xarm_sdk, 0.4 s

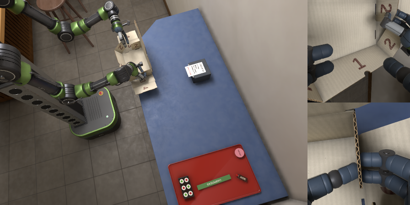R 620 -189 41, 56 -3 -83, -6 -100 0, 0, tips 0 -6 126, 12 8 129, -12 8 129. L 568 7 136, 9 -66 -74, -15 -75 65, 61, tips 0 39 138, 12 -39 139, -12 -38 139. Base. Camera 569 -819 1137, 3 35 -93, 94 -33 -9
right.set_servo_cartesian([619.9, -189.3, 41.0, -179.9, -34.2, -3.3])
right.set_gripper_position(0)
right.move_thumb(0.0, -6.1, 125.7)
right.move_index(11.5, 8.2, 129.3)
right.move_middle(-11.5, 8.0, 129.3)
left.set_servo_cartesian([568.4, 6.7, 135.9, 138.9, -9.6, -3.4])
left.set_gripper_position(410)
left.move_thumb(0.0, 39.3, 137.7)
left.move_index(11.5, -38.9, 138.6)
left.move_middle(-11.5, -38.3, 138.8)
base.move(0.0, 0.0, 0.0)

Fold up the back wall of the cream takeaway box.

right.set_servo_cartesian([618.0, -182.6, 31.1, -179.6, -33.9, -5.1])
right.move_thumb(0.0, 7.1, 117.2)
right.move_index(11.5, -3.1, 122.6)
right.move_middle(-11.5, -5.5, 122.3)
left.set_servo_cartesian([568.9, 6.2, 135.5, 138.9, -9.6, -3.4])
left.move_thumb(0.0, 39.7, 137.6)
left.move_index(11.5, -38.5, 138.5)
